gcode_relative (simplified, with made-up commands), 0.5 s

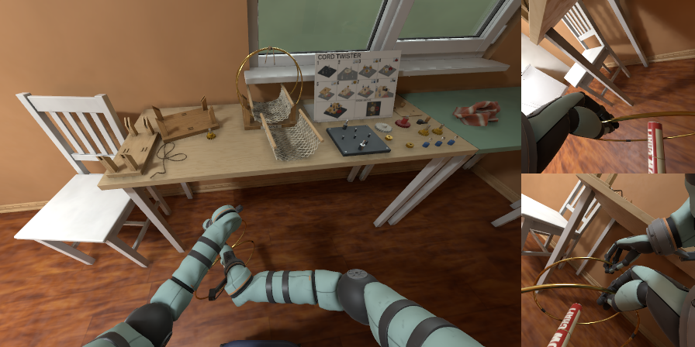R 452 139 556, 21 28 -94, 92 28 29, 0, tips 11 48 99, 17 35 102, 3 37 104. L 540 178 567, 0 -8 -100, -34 -94 7, 0, tips 10 -43 102, 18 -40 104, 3 -44 106. Base. Head 0 32. Camera 217 1 1256, 68 0 -73, 0 -100 0

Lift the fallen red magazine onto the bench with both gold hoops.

T1 G91 G1 X-0.4 Y-0.1 Z4.7
T2 G91 G1 X0.1 Y-0.7 Z4.5
